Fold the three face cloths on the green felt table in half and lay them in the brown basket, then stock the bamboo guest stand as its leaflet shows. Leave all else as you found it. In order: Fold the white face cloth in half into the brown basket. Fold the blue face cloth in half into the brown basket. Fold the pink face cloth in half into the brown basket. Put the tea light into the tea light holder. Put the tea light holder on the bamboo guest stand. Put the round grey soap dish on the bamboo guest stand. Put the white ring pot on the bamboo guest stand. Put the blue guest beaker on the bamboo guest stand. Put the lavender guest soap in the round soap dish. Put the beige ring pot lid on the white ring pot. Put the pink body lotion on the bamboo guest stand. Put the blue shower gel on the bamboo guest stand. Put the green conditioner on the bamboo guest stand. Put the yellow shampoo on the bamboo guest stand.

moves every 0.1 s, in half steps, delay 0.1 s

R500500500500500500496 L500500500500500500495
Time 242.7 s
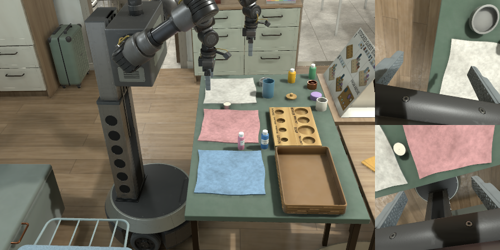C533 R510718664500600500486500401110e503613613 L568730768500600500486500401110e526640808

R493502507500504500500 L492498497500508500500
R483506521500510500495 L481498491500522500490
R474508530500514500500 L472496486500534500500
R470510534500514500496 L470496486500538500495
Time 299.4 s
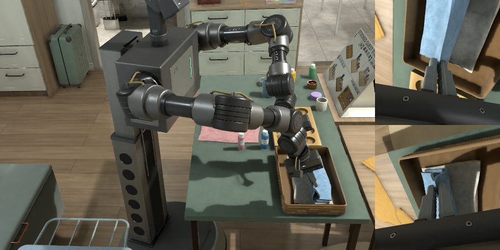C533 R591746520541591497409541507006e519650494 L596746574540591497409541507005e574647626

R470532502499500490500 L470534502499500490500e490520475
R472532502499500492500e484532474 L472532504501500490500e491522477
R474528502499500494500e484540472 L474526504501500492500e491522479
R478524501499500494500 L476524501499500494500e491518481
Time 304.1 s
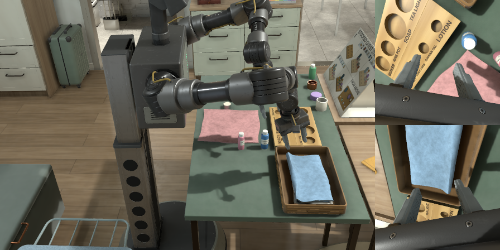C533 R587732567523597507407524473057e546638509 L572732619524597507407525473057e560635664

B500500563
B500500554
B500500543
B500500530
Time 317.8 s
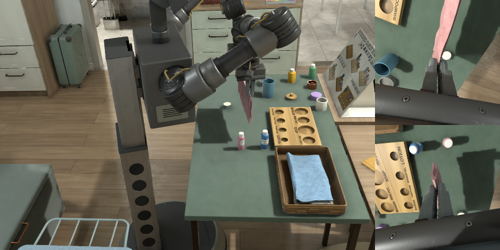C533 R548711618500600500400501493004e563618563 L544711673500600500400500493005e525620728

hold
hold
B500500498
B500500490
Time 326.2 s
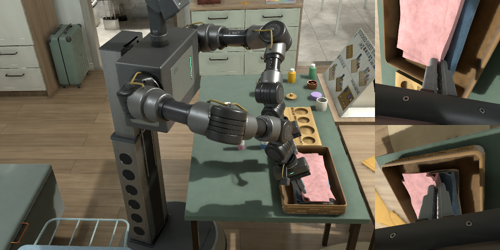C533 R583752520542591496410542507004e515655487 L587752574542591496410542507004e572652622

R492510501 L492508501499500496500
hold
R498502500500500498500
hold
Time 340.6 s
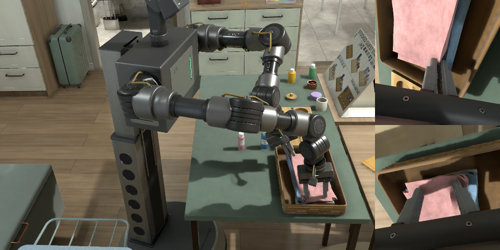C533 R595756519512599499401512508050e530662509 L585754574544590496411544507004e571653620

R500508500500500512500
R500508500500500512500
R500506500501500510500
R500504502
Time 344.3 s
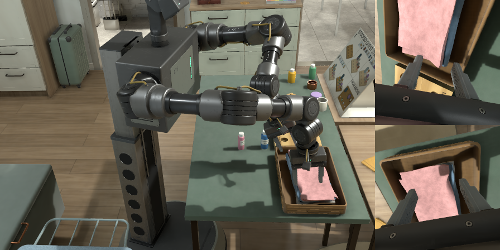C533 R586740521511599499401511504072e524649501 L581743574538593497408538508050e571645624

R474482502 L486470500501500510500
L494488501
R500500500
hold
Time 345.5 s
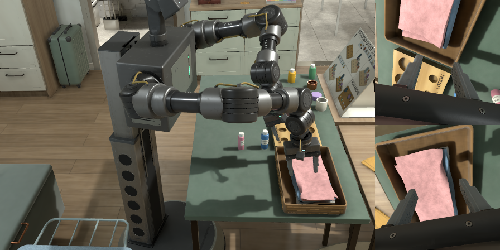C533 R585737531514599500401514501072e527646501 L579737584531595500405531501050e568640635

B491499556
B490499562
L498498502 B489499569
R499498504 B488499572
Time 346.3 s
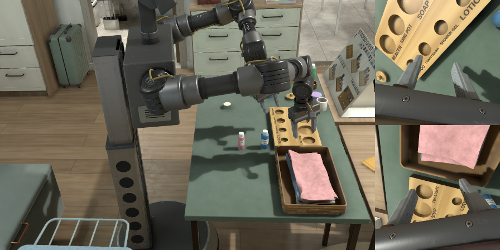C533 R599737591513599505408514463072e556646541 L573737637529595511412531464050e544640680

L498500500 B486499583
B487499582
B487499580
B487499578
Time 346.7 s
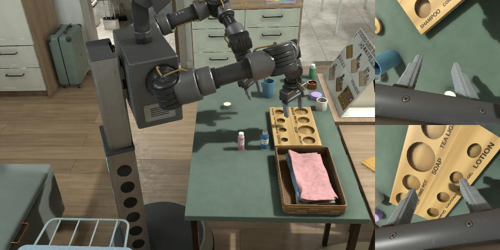C533 R595737630511599508420514441072e566646571 L558737668525595518424531443050e519640703

B487499575
B488499570
B490499563
R502500498 B491499558
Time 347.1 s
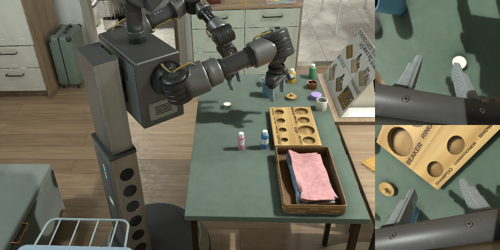C533 R583737663509599510436514425072e568647599 L539737692520595523438531427050e493640717

B491499552
R502500498 L502500498 B492499545
B494499536
R499498496 B496500528
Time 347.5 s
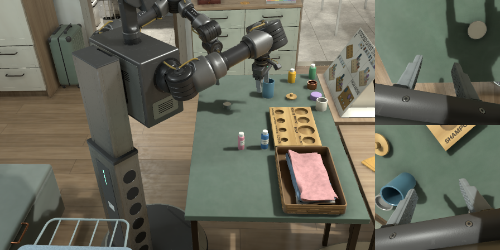C533 R570737684507599512448514415072e566647619 L522737706516595526451531419050e473640723

B497500520
R504502497 L504500499 B498500512
L504500497
R502500498
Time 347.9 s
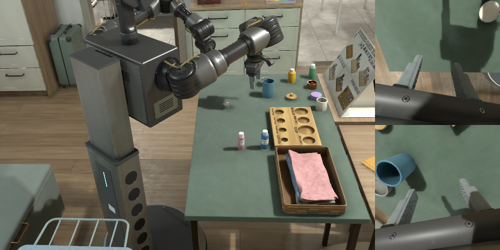C533 R564737692507599512454514412072e564646626 L515737711515595527456531416050e464640725

hold
hold
L498500500500502500500
hold
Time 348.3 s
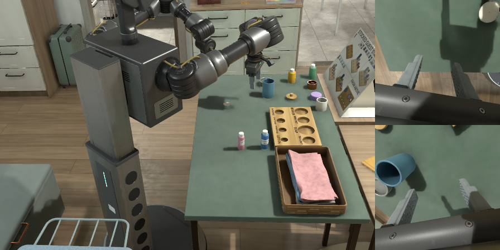C533 R565737692507599512454514412072e565646626 L515737710514595527456531416050e465640724

hold
hold
L494498503500498498500
R496500499 L489498508499496496503
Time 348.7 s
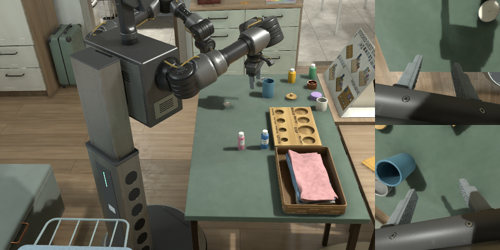C533 R565737692507599512454514412072e565646626 L515737710515595527456531416050e464640724

R494500497 L480494517501494494500
R492498497 L469492525501492492507
R489498495 L460490532500488488500
R487500496 L451488537500484486505
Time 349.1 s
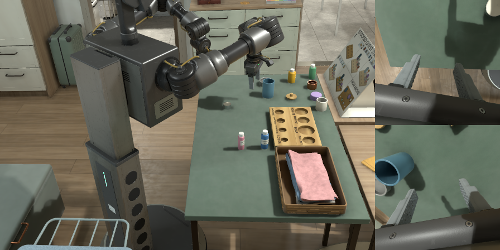C533 R564737691507599512454514412072e565646626 L510736714518594528461533414057e461639728

R485500496 L444486544500482484500
R485500496 L436484551499480482505e433484552
R481502495 L429484556501478480500e425484553
R477506495498500500497 L423480559501478478506e414486552
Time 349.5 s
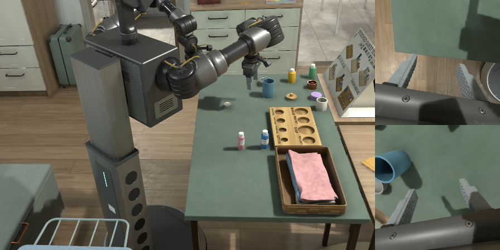C533 R561737690507599512454514412072e565646625 L499733724526592531477537410067e449637739

R471512494498502502500 L420480562501476478500e407492553
R463516495496504503500 L418480566501474476507e398494553
R457522494494504503500 L415478568501474476500e388498550
R453526494494502503495 L413478569501474476506e379502545
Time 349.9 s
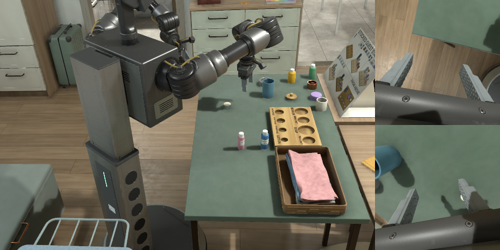C533 R554740689506599510452512413069e564647627 L482729737535586537500539408080e431635750

R451530493494504503500 L411478569500474474500e368510539
R451530493494504503497 L411478569500472474506
R449530495495504505500 L413478569501472476500
R451530495495504505500 L415478568501474476506
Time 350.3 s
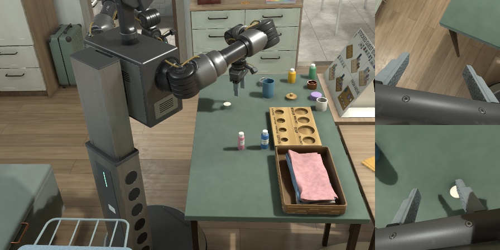C533 R544746688504600506450507414061e562651631 L464724751543579544524537410092e404637758

R453530494495504505500 L418478566501476476500
R455530494494504503496 L420478562501476478505
R461524495494504503500 L423480559501476480500
R469520496 L431482554501478480504
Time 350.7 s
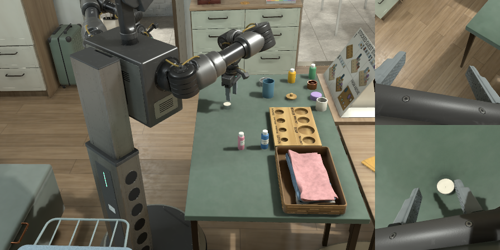C533 R535752687501600502447503415057e560656636 L448720764547572552545532416103e370646759

R479514497496502503500 L438484549501482482500
R486510498 L445486542502484484500
L454488535500486488500
L462490530501488490503
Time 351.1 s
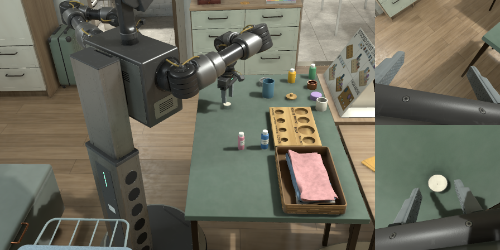C533 R531754687500600500446500416057e558658639 L436717774548566558558525423107e345658751

L475492522501492492500
L484496512501494494500
R500500500 L493498505
hold
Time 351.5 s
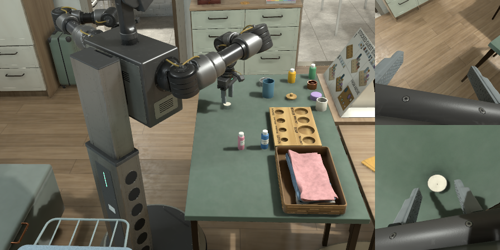C533 R531754687500600500446500416057e558658639 L431716777548563561564522426110e336663746

hold
hold
R500506500
R500512500500500500496
R500520498
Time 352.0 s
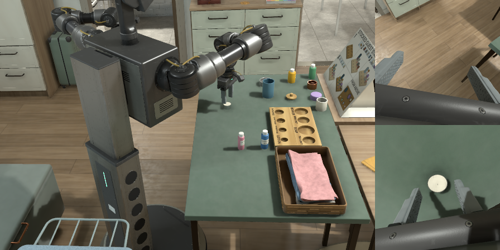C533 R531755687500600500446500416057e557659639 L431715778548563561564522426110e336664745

R500526498
R500530500
R500528500500500500497
R500522500
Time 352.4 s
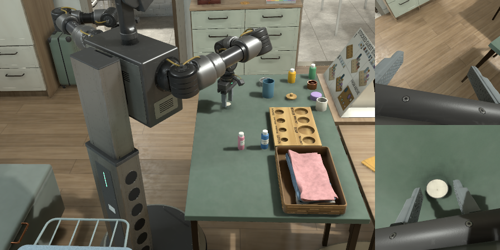C533 R531760687500600500446500416050e557662640 L431716778548563561564523426110e336664745

R500516500
hold
hold
hold
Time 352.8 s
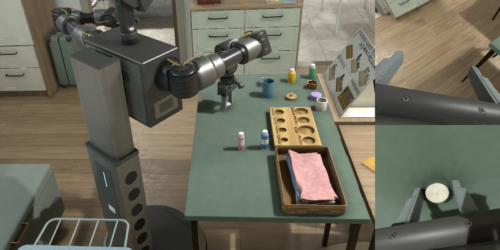C533 R531763687500600500446500416050e557665640 L431716778548563561564523426110e336664745

R502500500500500500497
hold
R500500500500500500497
hold
R500500500500500500497
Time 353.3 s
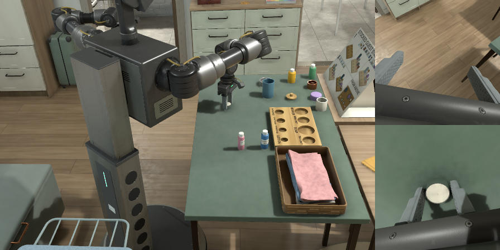C533 R531763687500600500446500416044e557665640 L431716778548563561564523426110e336664745

hold
R500500500500500500497
hold
R500500498500500500497
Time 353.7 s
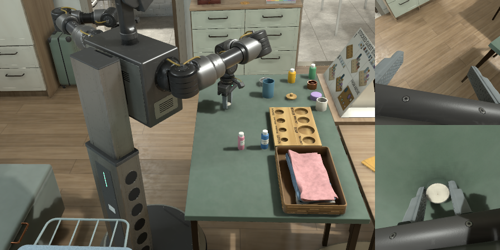C533 R531763687500600500446500416038e557665640 L431716778548563561564523426110e336664745

hold
R500500500500500500497
hold
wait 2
R500490498
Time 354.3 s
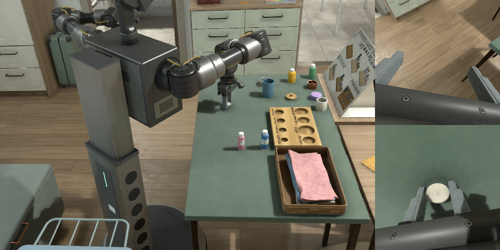C533 R531763687500600500446500416037e557665640 L431716778548563561564523426110e336664745

R502480498
R503466495
R503456495
R503448494
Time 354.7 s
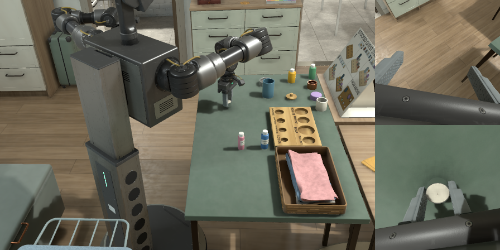C533 R531759686500600500446500416037e558662640 L431716778548563561564523426110e336664745

R503448494
R508450487
R513452480
R522452471
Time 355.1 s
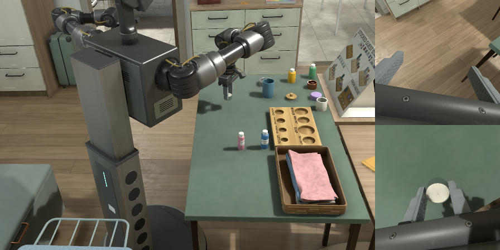C533 R532748684500600500446500416037e559655637 L431716778548563561564522426110e336664745

R529452462
R534454455
R534458451
R534464451e524466444
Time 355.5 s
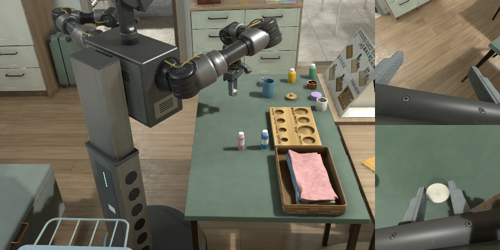C533 R538739676500600500446500416037e564648628 L431716778548563561564522426110e336664745

R530474451500500500500e517462449
R526482452e513462452
R523488450500498500500e513474452
R523492448498494500500e517484449
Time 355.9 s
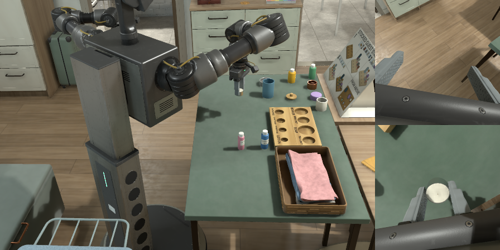C533 R544734667500600500446500416037e568641617 L431716778548563561564523426110e336664745

R523494444498490500500
R524492440500488500500
R522492438500488500500
R522494438500486500500
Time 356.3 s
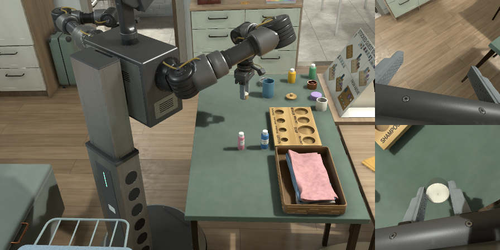C533 R548732655500600500452500412037e571639606 L431716778548563561564522426110e336664745

R520494441500484500500
R518496441500484500500
R518496443498486500500
R517496447498486500500
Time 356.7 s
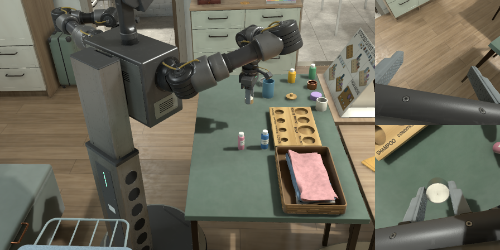C533 R552731643500600500462500407037e574639593 L431716778548563561564522426110e336664745

R514496454500486500500
R511498460500488500500e502496457
R509498466500490500500
R507498477498492500500
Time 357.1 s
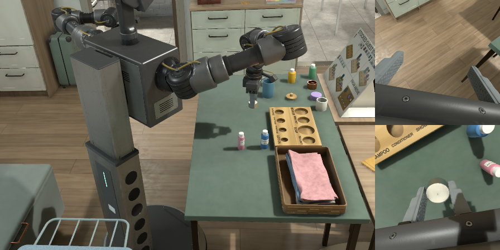C533 R555731634500600500471500404037e576639582 L431715777548563561564523426110e336664745

R504500485
R503500494500498500500
hold
hold
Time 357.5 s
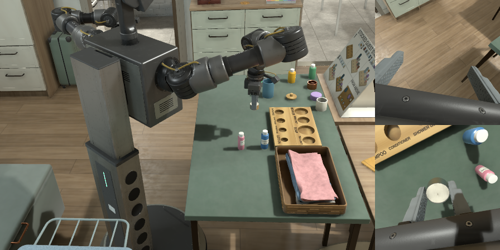C533 R556731631500600500474500404037e576639579 L431716778548563561564523426110e336664745

hold
B503500500
B512500500
B525500500
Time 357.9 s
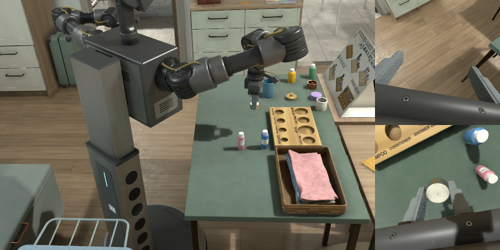C533 R556731632500600500474500404037e576639579 L431715778548563561564523426110e336664746

B538500500
B549500500
B557500500
B561500500
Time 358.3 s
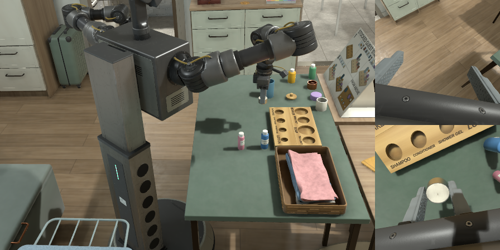C533 R569731644500600500474500404037e586639589 L444715791548563561564523426110e347664756

B563500501
B562500501
B558500501
B550500500
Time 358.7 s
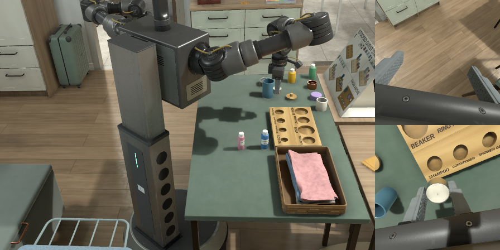C533 R587731664500600500474500403037e605639609 L462716810548563561564523427110e365664775

B539500500
B528500500
B514500500
R495496495 B504500498
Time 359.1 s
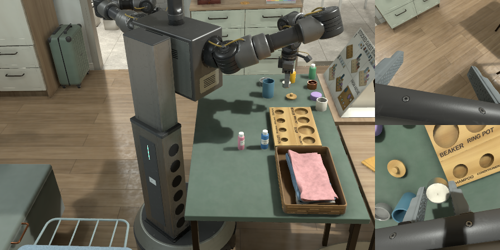C533 R598731675500600500474500403037e617639621 L473716821548563561564523427110e377664788

B499500491
B499500482
B500500473
R504502499 L506500501 B500500465
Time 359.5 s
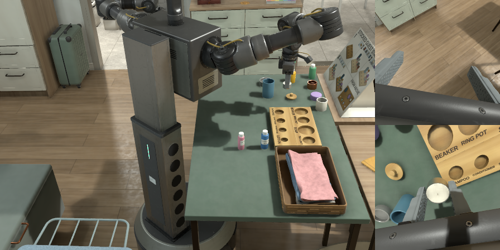C533 R598730670500600500471500404037e617639618 L478715820550563559561522424110e381664791

B500500457
B500500450
R499498496 L500498498 B500500443
B500500437
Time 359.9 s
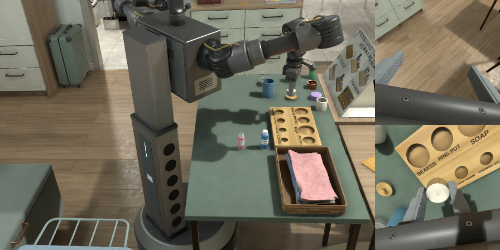C533 R600731653500600500458500409037e612639600 L501715818558563552551522417110e399663801

B500500431
B500500426
R500500498 L502500498500502500500 B500500424
B500500420
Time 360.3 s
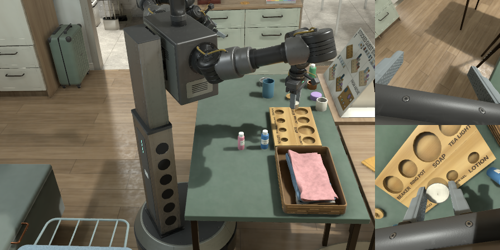C533 R596731625500600500440500420037e598639572 L535716807567563539532522408110e430663812

R498500498 B500500418
B500500416
B500500417
B500500418
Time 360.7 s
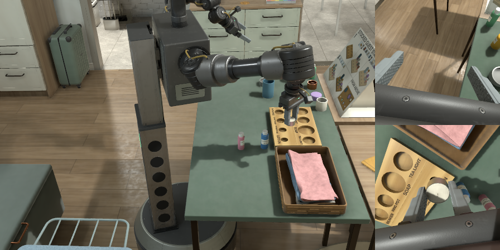C533 R585731595500600500422500437037e574639543 L570716787575563521508522403110e469664816

B500500419
B500500422
B500500425
B500500430
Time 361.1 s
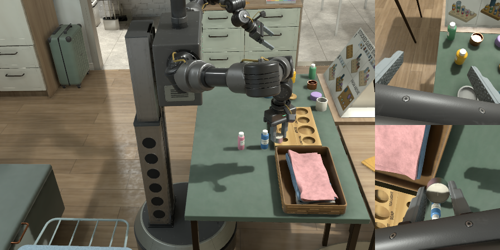C533 R568731569500600500409500458037e544639521 L599716759578563502485522404110e508664812

B500500436
B500500442
L498498502 B500500448
B500500455
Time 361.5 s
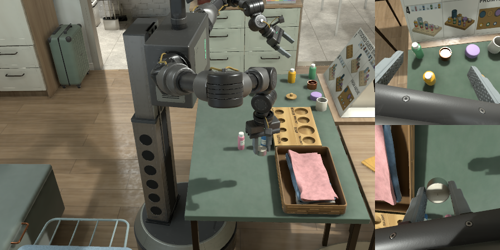C533 R550731552500600500403500475037e516639509 L616716732577563488467522408110e538664801

R502500502 L498500502 B500500464
B500500472
B500500481
R500498502 L498500502500498500500 B500500489
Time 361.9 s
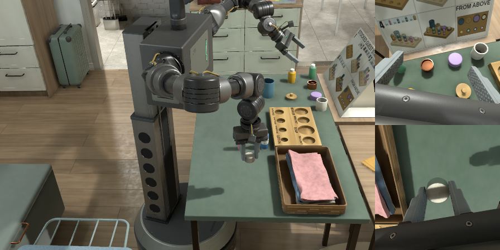C533 R539731544500600500401500485037e500639505 L623715717575563480458523412110e554664792

R500498502 L499500504
hold
hold
hold
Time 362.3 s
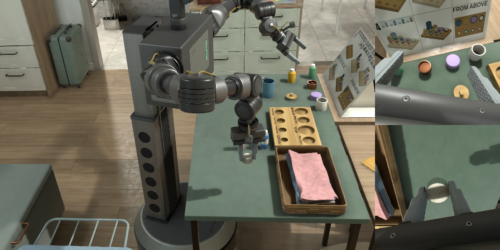C533 R538731543500600500401500486037e497639504 L624715716575563480457523412110e557664790

hold
L502502500502502502500
L503504504505504503497
L507506505509508507500
L509508509514512510496
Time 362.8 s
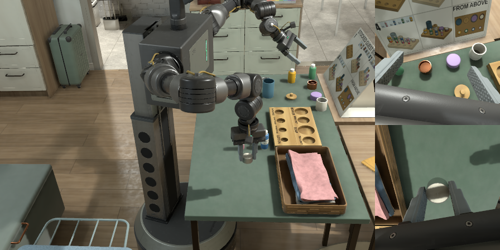C533 R538731543500600500401500486037e497639504 L624716716574564480456523413108e557664790

L511512509518516514500
L514514512520518515497
L516516512523520517500
L516518514525522517496
